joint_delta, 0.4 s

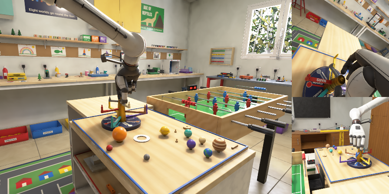R joints 7 32 87 21 73 -120, 661 53 895, -2 0 -100, 30 95 -1, 24, tips 24 35 155, 24 98 157, 9 62 104, -14 58 89, -31 56 80. Torso joints 452. Base. Camera 292 -677 1101, 56 80 -21, 82 -57 2

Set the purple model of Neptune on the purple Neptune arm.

R523487474477534517501t500499501i500500500m500500501r500499504l501500504 B500500500
